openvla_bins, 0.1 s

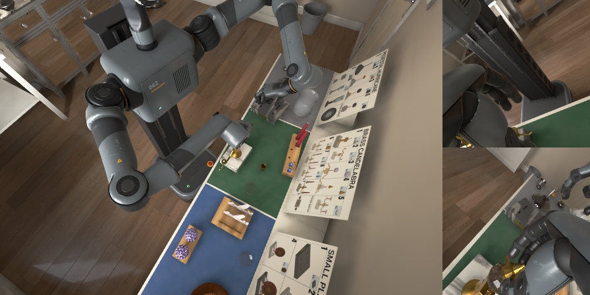R 75 -45 913, 0 44 90, 41 -81 41, 28, tips 17 24 124, 26 69 124, 6 69 124, -13 40 66. L 207 -201 921, 0 44 90, 96 24 -12, 55, tips 17 -11 124, 27 -83 125, 6 -83 125, -13 -40 67. Base. Camera 996, 0 -45 -89

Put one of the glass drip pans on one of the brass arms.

127 123 118 128 127 126 75 128 128 128 128 128 128 128 128 128 128 128 128 126 139 129 128 126 124 197 128 128 128 128 128 128 128 128 128 128 128 128 128 128 128
